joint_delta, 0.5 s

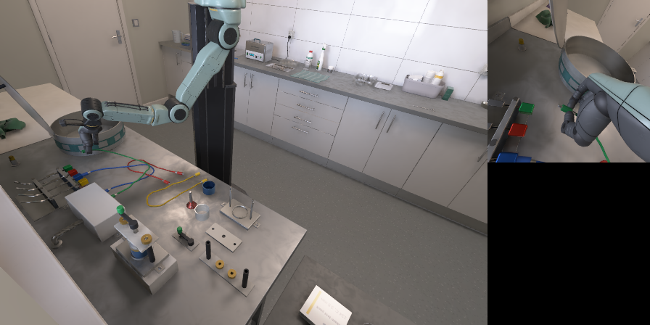R joints 76 33 76 -28 -96 87, 154 -661 85, 20 -16 -97, -95 -27 -15, 0, tips 22 43 127, 25 68 129, 8 54 76, -14 52 67. Torso joints 703. Base. Camera 1232 -342 745, -74 32 -59, 35 94 7

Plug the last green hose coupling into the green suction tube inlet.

R535521448607588379500t505526483i506474481m500500500r500500500 B500500500
